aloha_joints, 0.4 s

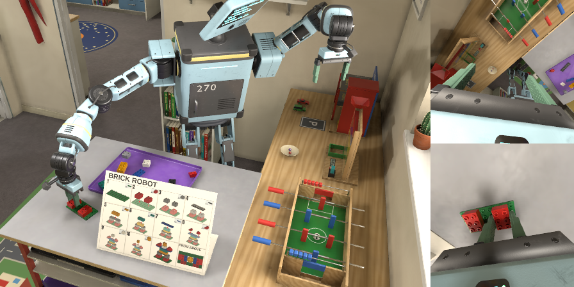R joints 93 62 -113 39 -65 64 21, 440 -690 35, 0 1 -100, -76 -65 0, 30. L joints -11 143 39 76 134 -98 20, 473 354 512, 0 0 -100, 0 -100 0, 110. Torso joints 480. Base. Camera 1686 -426 1175, -78 21 -59, 24 97 3
[-0.200, 2.494, 0.681, 1.328, 2.345, -1.715, 0.354, 1.00, 1.619, 1.089, -1.972, 0.677, -1.132, 1.116, 0.367, 0.28, 0.480, 0.000, 0.000, 0.000]

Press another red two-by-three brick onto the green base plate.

[-0.201, 2.494, 0.680, 1.328, 2.345, -1.715, 0.353, 1.00, 1.606, 1.078, -1.968, 0.661, -1.124, 1.112, 0.361, 0.00, 0.480, 0.000, 0.000, 0.000]
